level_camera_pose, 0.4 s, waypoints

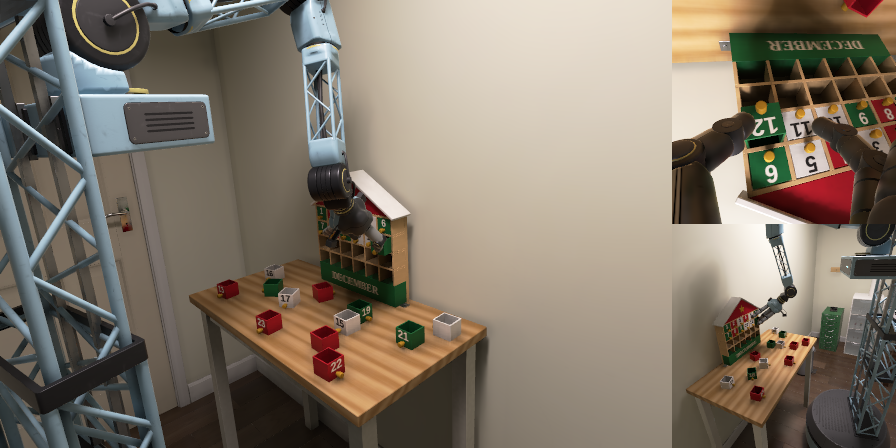R 58 342 1119, 30 71 63, -74 -25 63, 60, tips 0 -43 176, 30 122 160, 0 41 178, -30 124 157. Camera 562, -2 25 97, 100 7 0
R515585530530571563426475563060t500500500i500500500m500500500r500500500

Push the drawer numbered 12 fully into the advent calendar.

R514585538530571563426475563061i500503497m500501500r500502498
